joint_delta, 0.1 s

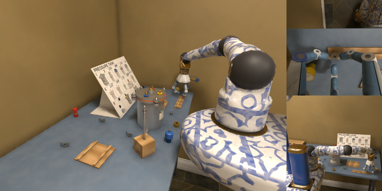R joints -88 -81 -121 58 -64 69 -99, 289 -564 24, 1 0 -100, 53 85 1, 31, tips 0 -24 133, 20 11 133, -20 12 132. Torso joints 582. Base. Camera 201 533 453, 30 -88 -38, -95 -32 0

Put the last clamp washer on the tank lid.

R496491492495499489499501t500500500i500500500m500500500 B500500500
